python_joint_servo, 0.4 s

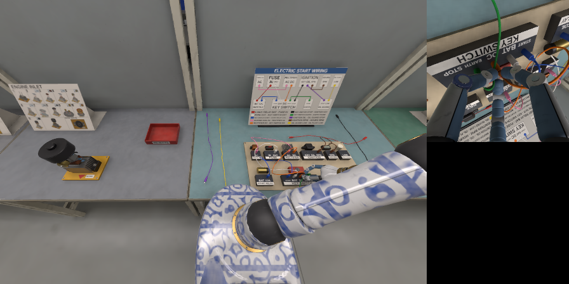R joints 75 40 5 109 30 51 -143, 288 -324 77, 33 38 -86, 56 66 50, 8, tips 0 -8 146, 12 7 147, -12 7 146. Torso joints 576. Base. Head 0 55. Camera 12 151 770, 57 0 -82, 0 -100 0
arm.servo_j([1.308, 0.698, 0.086, 1.896, 0.518, 0.898, -2.500])
arm.gripper.move(0.008)
arm.move_thumb(0.000, -0.008, 0.146)
arm.move_index(0.012, 0.007, 0.147)
arm.move_middle(-0.012, 0.007, 0.146)
torso.move(0.576)
base.move(0.000, 0.000, 0.000)
head.move(0.000, 0.960)

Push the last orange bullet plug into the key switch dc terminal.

arm.servo_j([1.268, 0.576, 0.110, 1.953, 0.512, 0.907, -2.467])
arm.move_index(0.012, 0.007, 0.146)
